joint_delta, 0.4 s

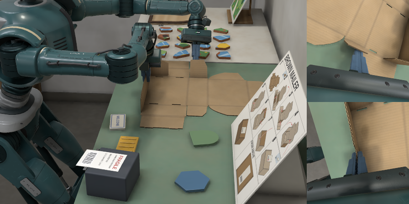R joints 91 10 -92 100 90 -69 -1, 380 102 57, 0 32 -95, 100 0 1, 3. L joints 74 50 -70 67 113 -83 -62, 553 273 56, 1 -60 -80, -97 -20 13, 0. Torso joints 337. Base. Camera 565 -1488 814, -9 88 -47, 100 9 -1

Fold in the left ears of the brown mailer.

R489495490491494505490497 L565447442553398490586500 B500500500
